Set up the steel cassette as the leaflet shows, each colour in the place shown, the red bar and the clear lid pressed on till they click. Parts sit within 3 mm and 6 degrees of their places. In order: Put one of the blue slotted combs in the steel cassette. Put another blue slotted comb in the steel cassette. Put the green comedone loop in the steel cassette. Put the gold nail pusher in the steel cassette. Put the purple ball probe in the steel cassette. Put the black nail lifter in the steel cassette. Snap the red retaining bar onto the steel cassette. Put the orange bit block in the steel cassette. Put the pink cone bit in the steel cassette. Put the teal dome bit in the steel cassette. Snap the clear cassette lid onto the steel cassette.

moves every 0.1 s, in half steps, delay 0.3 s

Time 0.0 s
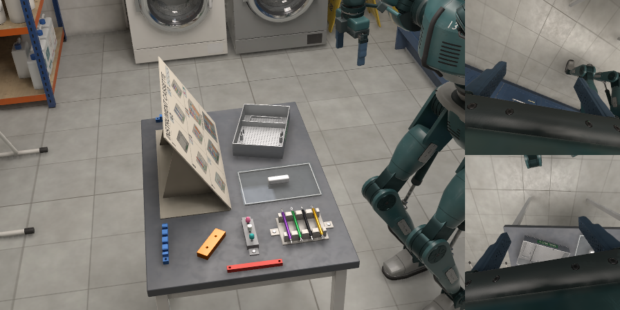C537 R571722665500600499537499407110e556679737 L631723498500600500463500593110e624652571

hold
L501500496498500499500
L509502480493504495500
L520502454486508486500
L534500423476514477500e483536477
L545494397468522470500e476550471
L553484379461530459500e474562465
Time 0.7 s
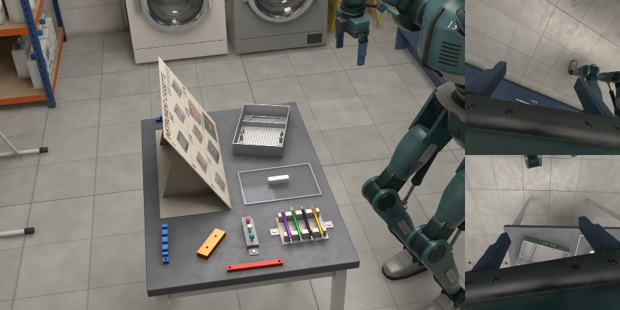C537 R571722665500600499537499407110e556679737 L633723494505600494466507594110e623654570

L554472364457536447500e475574462
L544458356456544438500e478584460
L525446356458550428500e484590462
L501440365462556421500e489594464
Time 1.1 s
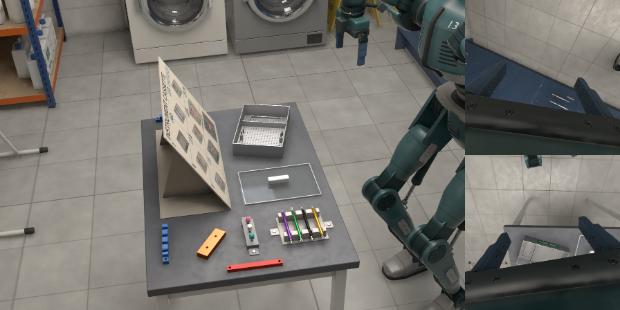C537 R571722665500600499537499407110e556679737 L643720469529589465492538592110e618667562

L475444379469558419500e496594469
L450454395473558419500e501592468
L431472414479556421500e504586476
L421490434485550427500e509574482
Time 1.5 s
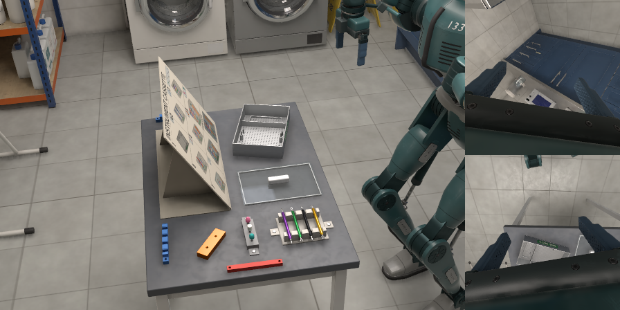C537 R571722665500600499537499407110e556679737 L644708440548553430551548571110e616686553

L424504452490542439500e511560487
L437512469493532453500e510548489
L455514482496522469500e506532494
L475508491499512485500e504518499
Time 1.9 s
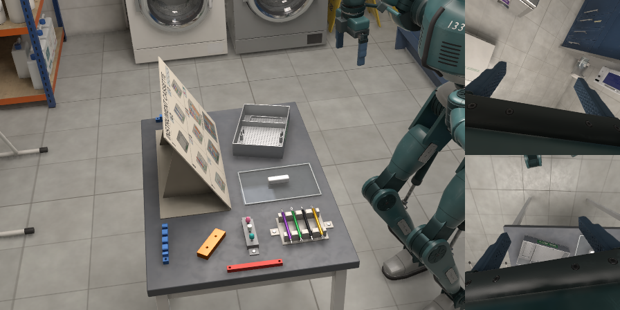C537 R571722665500600499537499407110e556679737 L629705425537520409590515541110e619702549

L493502495499504496500e504508499
hold
L500500500
hold
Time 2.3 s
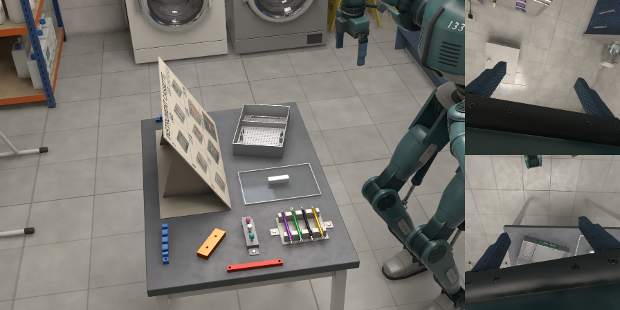C537 R571722665500600499537499407110e556679737 L623707423530514406595502531110e620706548

L500500500
L505498493497502497500
L512496483493508489500
L518492472490514481500e522524486
L525486464486518474500e536534477
L525482460483524464500e548540472
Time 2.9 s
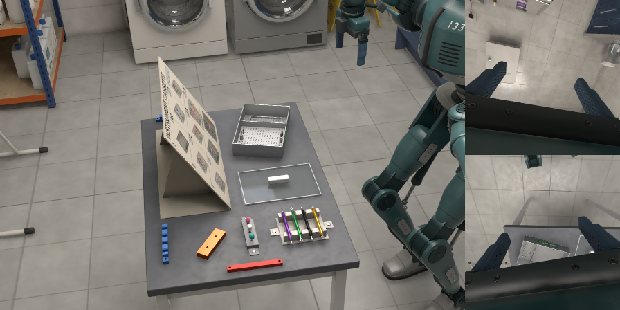C537 R571722665500600499537499407110e556679737 L623706422529511405596501530110e621707547

L520478462478530454500e559550470
L511478468474536446500e569550471
L500480477473540438500e580544473
L488488492471544431500e586540473
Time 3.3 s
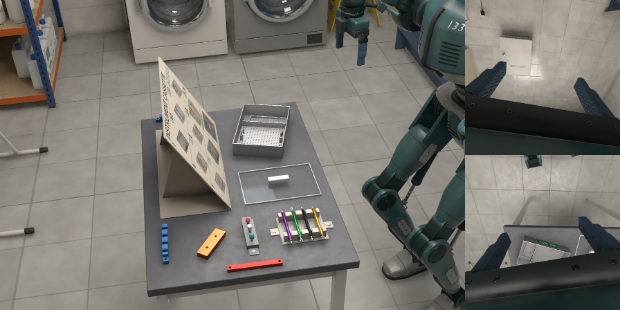C537 R571722665500600499537499407110e556679737 L628703414515496401597481516110e631716541

L476504507473548427500e593534477
L472516524471550426500e596526481
L472534539473552427500e594514484
L476548549476552428500e591502489
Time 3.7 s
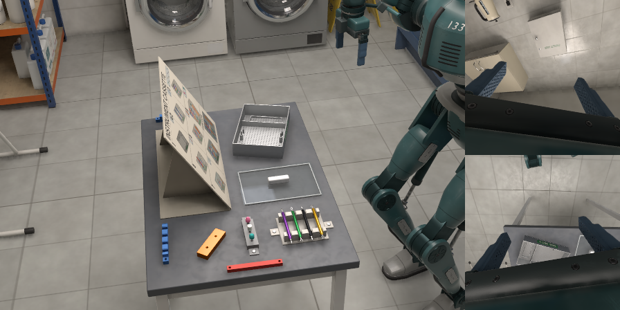C537 R571722665500600499537499407110e556679737 L627700410478477405579439496110e649724536

L485558556479550433500e584492491
L494560559484548442500e572484494
L503558558488544451500e557478495
L511550553491536461500e547480498
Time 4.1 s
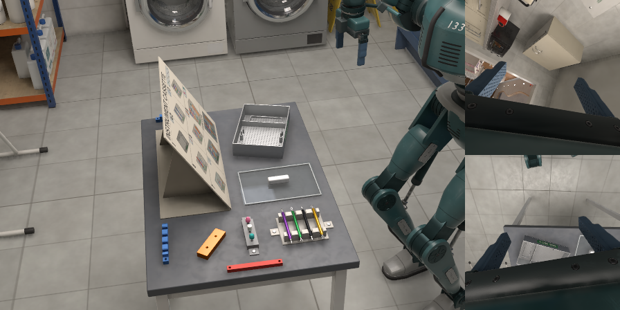C537 R571722665500600499537499407110e556679737 L621709419435485426533406490110e668726533

L514540543494528468500e539482499
L512528532495522477500e523484502
L506516519498512489500e511492498
L501506509499506496500
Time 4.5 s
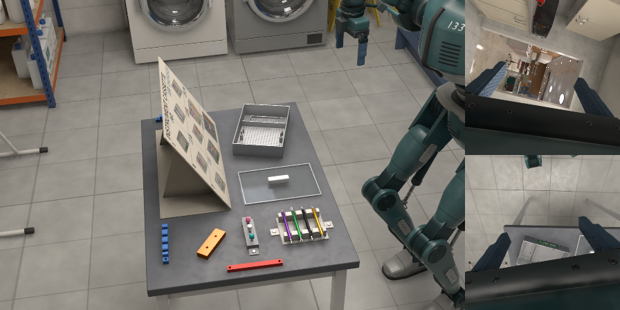C537 R571722665500600499537499407110e556679737 L622721430414506449497400494110e679722533

hold
hold
hold
L498500499
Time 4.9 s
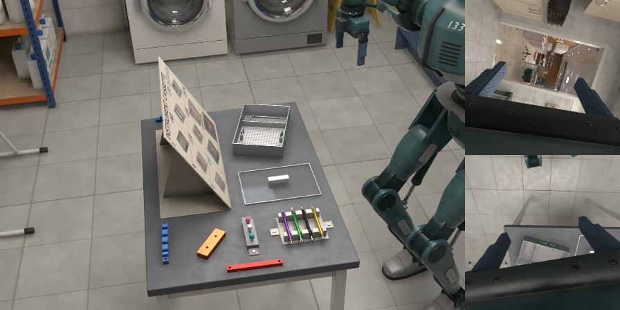C537 R571722665500600499537499407110e556679737 L623724434411512456488401496110e680721533

L490502505497502497500
L476508513492508493500
L458512523488514487500
L441518534483520483500
L427522546476528479500e481502500
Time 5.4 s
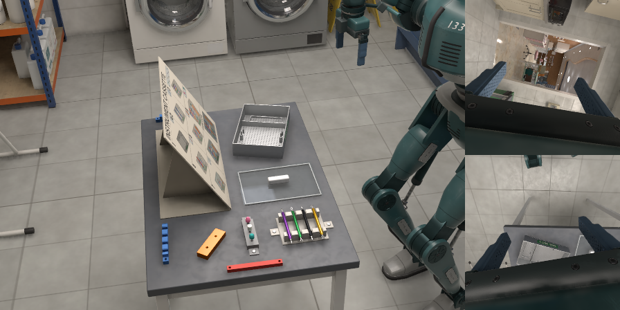C537 R571722665500600499537499407110e556679737 L622724435411513457486401498110e680721533

L414524559471534475500e478500496
L403526572465540473500e472502496
L394528584461546473500e463504497
L393528594455552471500e459498496
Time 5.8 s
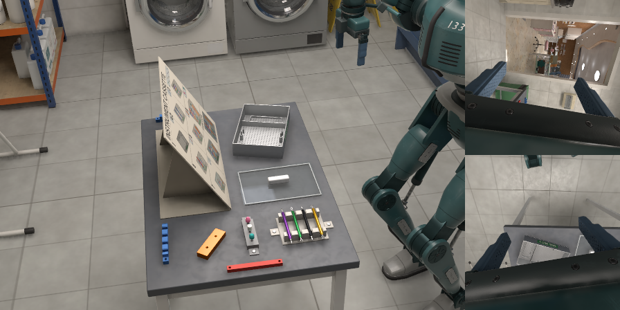C537 R571722665500600499537499407110e556679737 L608728443407520470474405517110e676722533

L393528606450558472500e458496498
L396528614447564475500e453492501
L403526619447568477500e448490503
L415524623444570478500e451486500
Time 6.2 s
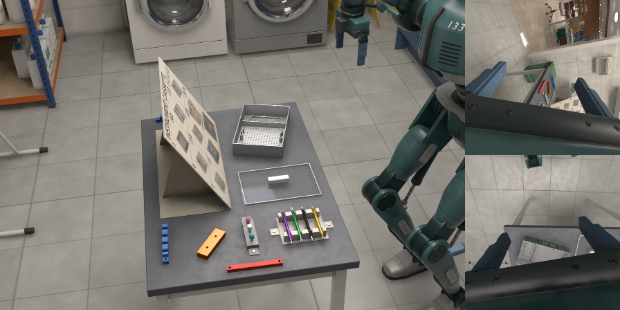C537 R571722665500600499537499407110e556679737 L585734462406534495469423556110e667722532

L427522623445572481500e454484503
L440522617447572483500e454480503
L451520608448572486500e456476504
L466518598452570487500e459470502
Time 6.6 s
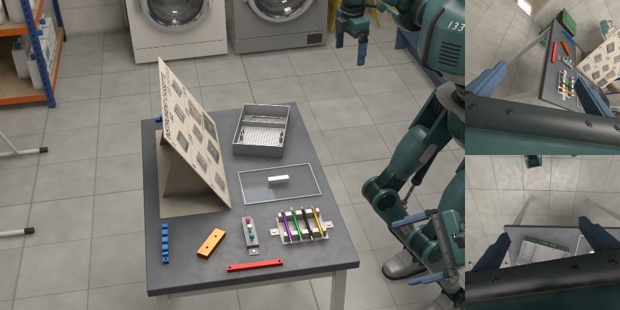C537 R571722665500600499537499407110e556679737 L565740488419554522497458591110e657719533

L478516588456568487500e458470504
L487514574460562488500e465472504
L494512559463556489500e473476505
L498510548470548489500e475480506
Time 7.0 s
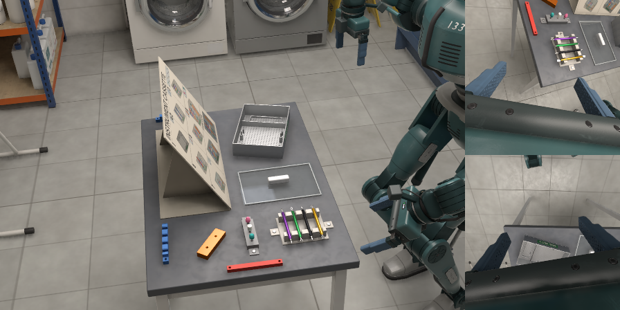C537 R571722665500600499537499407110e556679737 L556744510442573536544491589110e648714534

L502508537476540489500e478484507
L503506529482532491500e485484505
L502502518487524495500e490484503
L503502510492514497500
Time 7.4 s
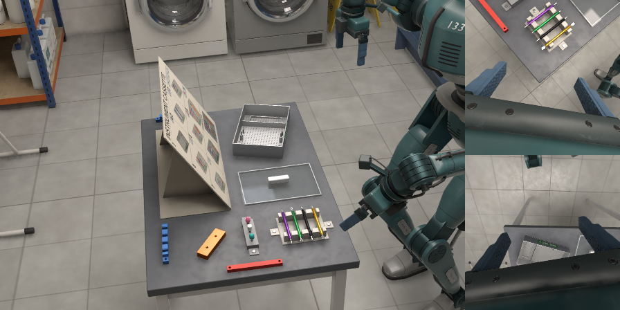C537 R571722665500600499537499407110e556679737 L555746522463586534575507565110e643709535

L501500504
hold
hold
B502501499
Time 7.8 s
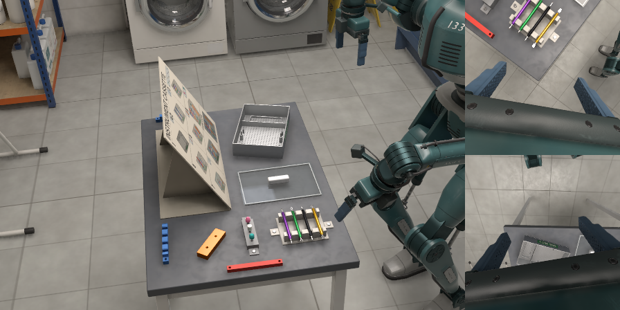C537 R571722665500600499537499407110e556679737 L555747526471590532585509552110e642707535

B508503493
B518505485
B530508476
B540512468
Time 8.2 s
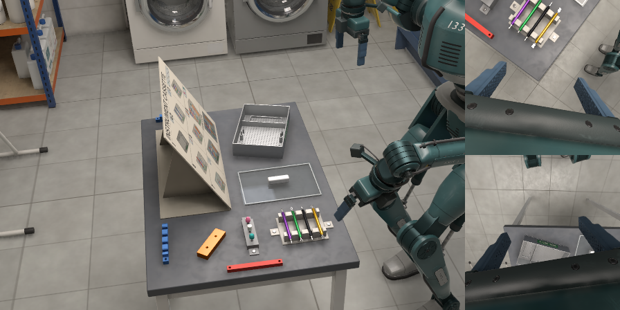C537 R570722665500600499537499407110e556679737 L554747526471590532585509552110e640707534

B549514461
B555516456
B560517452
B563517449
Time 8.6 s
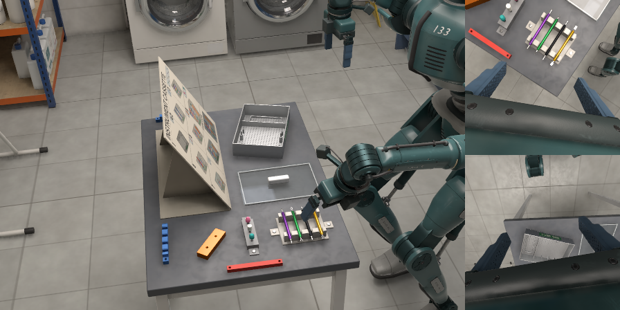C537 R557722662500600499528499404110e549679736 L528747526474590535589509544110e614707527

B564517448
B563517449
B559516453
B554515457
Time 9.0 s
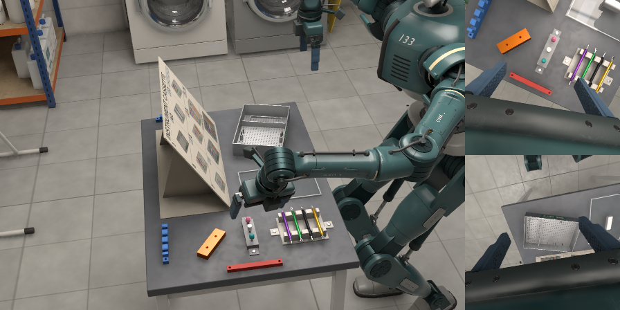C537 R535722662500600499513499401110e539679735 L486747531479590538595509530110e571707519

B547513462
B539511468
B529508477
B518506485
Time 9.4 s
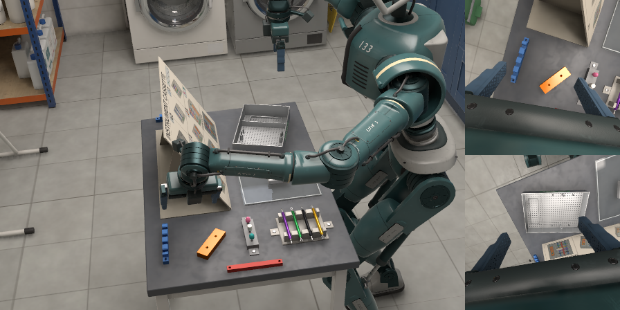C537 R515722664500600499500499400110e529679736 L449747541485590541598509517110e533707518

hold
hold
hold
hold
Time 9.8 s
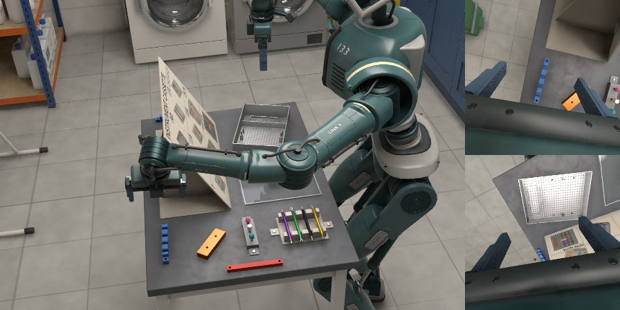C537 R508722665500600499495499400110e525679737 L436747546487590541599509512110e518707518

hold
hold
hold
R504506520 L501520490488500497460
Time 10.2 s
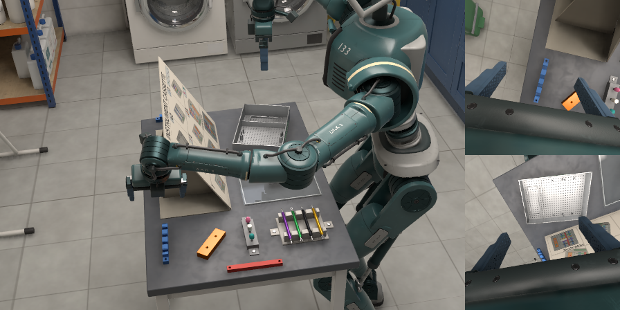C537 R509722665500600499495499400110e526679737 L437747546486590541599509513110e519707518

R508512541 L502546478475500492460
R512518565500502500500 L503568470465502487460
R516524583500504500500 L504582461456502484460
R519528593 L504578461455502486460
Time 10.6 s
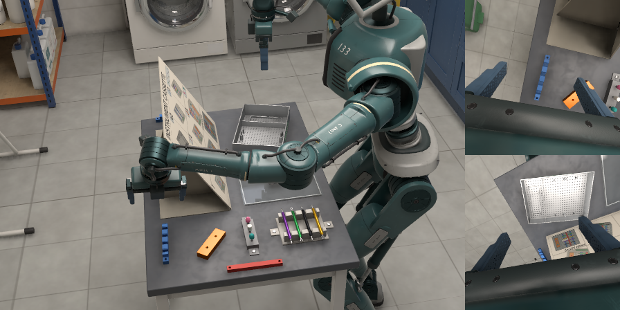C537 R510723669500600499495499400110e528681741 L437751544489594533599508512099e518708519

R519528601500502500500 L505564465461502490460
R520528603502504500500e600538557 L502536480477500494463
R519528601e603534547
R519528601502502498500
